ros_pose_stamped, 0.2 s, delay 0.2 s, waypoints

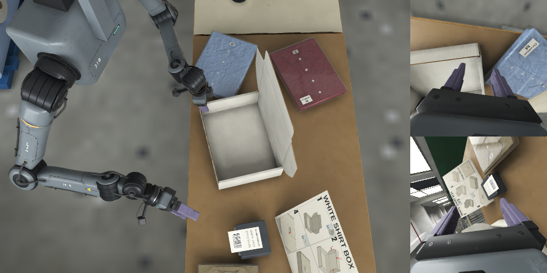R 498 -371 249, 88 -4 -48, -48 5 -88, 94. L 365 99 122, 11 13 -98, -30 95 9, 59. Base. Camera 717 -582 1603, -19 34 -92, 93 37 -5
right_pose: {position: {x: 0.4981, y: -0.3708, z: 0.2493}, orientation: {x: -0.586, y: 0.631, z: -0.362, w: 0.357}}
right_gripper: {position: 0.0940}
left_pose: {position: {x: 0.3647, y: 0.0989, z: 0.1217}, orientation: {x: -0.147, y: 0.985, z: 0.057, w: 0.066}}
left_gripper: {position: 0.0590}
base: {forward: 0.0000, left: 0.0000, turn_left: 0.000}

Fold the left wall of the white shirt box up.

right_pose: {position: {x: 0.4884, y: -0.3053, z: 0.2456}, orientation: {x: -0.655, y: 0.533, z: -0.334, w: 0.419}}
left_pose: {position: {x: 0.3860, y: 0.1150, z: 0.1244}, orientation: {x: -0.274, y: 0.961, z: 0.015, w: 0.026}}
base: {forward: -0.0005, left: 0.0004, turn_left: 0.000}
